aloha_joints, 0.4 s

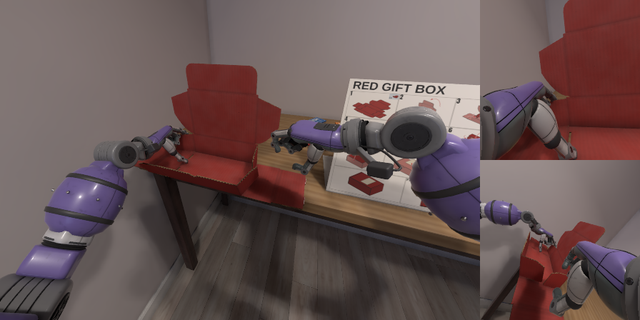R joints 91 45 -40 111 80 -55 -9, 570 -63 111, 28 38 -88, 46 76 47, 26, tips 15 18 109, 16 75 108, 6 44 73, -10 40 66. L joints 71 30 -8 88 46 -45 20, 723 249 43, 52 -46 -72, -85 -19 -49, 64, tips 15 7 123, 15 -101 125, 6 -44 74, -10 -40 66. Torso joints 269. Base. Head 6 34. Camera 213 8 349, 82 8 -56, 10 -100 0
[1.231, 0.529, -0.143, 1.531, 0.794, -0.792, 0.355, 0.67, 0.015, 0.007, 0.123, 0.015, -0.101, 0.125, 0.006, -0.044, 0.074, -0.010, -0.040, 0.066, 1.587, 0.788, -0.691, 1.930, 1.402, -0.956, -0.160, 0.27, 0.015, 0.018, 0.109, 0.016, 0.075, 0.108, 0.006, 0.044, 0.073, -0.010, 0.040, 0.066, 0.269, 0.000, 0.000, 0.000, 0.099, 0.600]

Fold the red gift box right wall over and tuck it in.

[1.226, 0.523, -0.152, 1.508, 0.796, -0.783, 0.340, 0.51, 0.010, 0.007, 0.122, 0.015, -0.091, 0.127, 0.006, -0.043, 0.075, -0.010, -0.040, 0.067, 1.300, 0.950, -0.620, 1.958, 1.543, -0.754, -0.387, 0.32, 0.016, 0.015, 0.107, 0.015, 0.079, 0.107, 0.006, 0.044, 0.074, -0.010, 0.040, 0.066, 0.269, 0.000, 0.000, 0.000, 0.098, 0.600]
